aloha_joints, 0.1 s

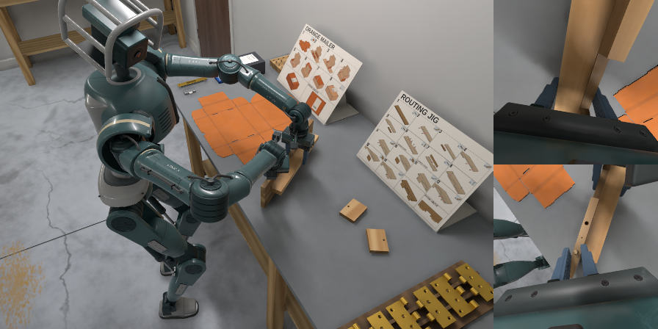R joints 100 52 -113 107 -70 49 142, 452 -139 133, 6 48 -87, 99 -11 1, 20. L joints 88 -5 -113 42 -74 73 98, 576 -7 62, 0 0 -100, -80 60 0, 58. Torso joints 414. Base. Camera 285 -1036 1064, 7 71 -70, 99 -12 -2
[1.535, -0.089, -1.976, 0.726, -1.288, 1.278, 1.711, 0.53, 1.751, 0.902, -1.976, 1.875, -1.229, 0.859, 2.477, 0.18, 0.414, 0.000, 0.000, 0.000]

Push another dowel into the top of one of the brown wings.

[1.532, -0.089, -1.979, 0.730, -1.290, 1.274, 1.718, 0.16, 1.752, 0.902, -1.977, 1.874, -1.230, 0.859, 2.478, 0.18, 0.414, 0.000, 0.000, 0.000]
